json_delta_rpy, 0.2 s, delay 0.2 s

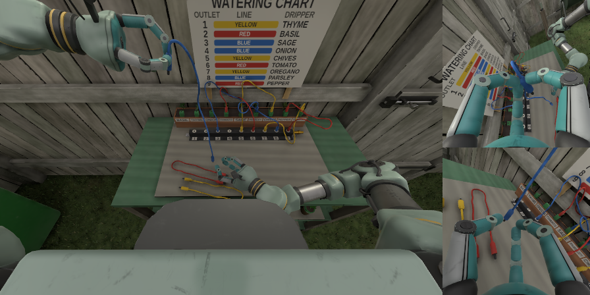R 411 -12 120, 73 65 -21, 68 -74 5, 17, tips 0 -34 147, 8 3 147, -7 3 146. L 448 107 499, 21 -93 -29, -98 -22 -3, 7, tips 0 25 131, 5 1 132, -5 1 132. Base. Head 0 53. Camera 100 2 633, 60 0 -80, 0 -100 0

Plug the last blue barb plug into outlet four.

{"right": {"position": {"x": -0.1, "y": 0.2, "z": -0.4}}, "left": {"position": {"x": -0.1, "y": -0.3, "z": 0.2}, "grip": 0.12}}
